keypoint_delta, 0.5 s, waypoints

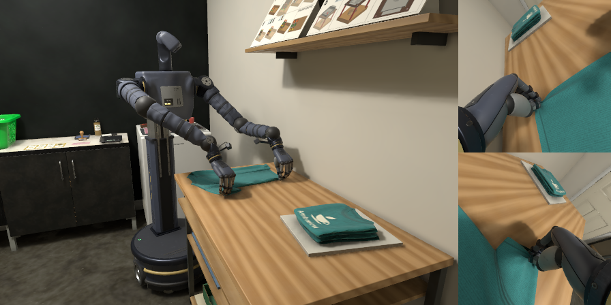R -8 482 1165, 1 100 -2, 67 -2 -74, 0, tips 14 39 124, 22 48 125, 3 48 126, -12 47 121, -28 49 109. L 246 482 1341, 1 100 -2, -39 2 92, 0, tips 14 -42 124, 21 -53 126, 3 -50 125, -12 -47 122, -28 -49 109. Base. Camera 1300, 0 26 97, 100 1 0

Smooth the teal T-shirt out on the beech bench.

R496467510505500489505498489t506539478i497478489m503488493r500500500l500501500 L497488509506501487506498487t506461477i498525488m502512494r500499500l500499500 B500500500
